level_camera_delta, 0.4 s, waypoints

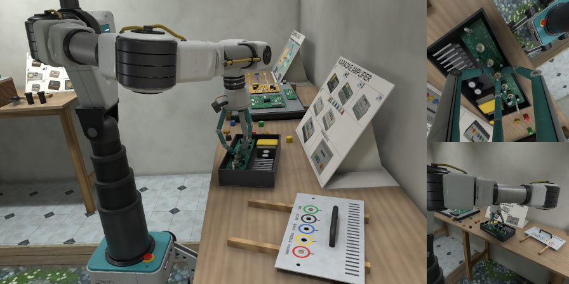R 41 422 912, 1 100 3, -29 -2 96, 24, tips 0 -20 199, 14 9 198, -17 10 199. Base. Camera 471, -3 38 92, 100 9 0

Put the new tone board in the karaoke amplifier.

R500484500500500500507t500498501i507503502m499500500 B500500500
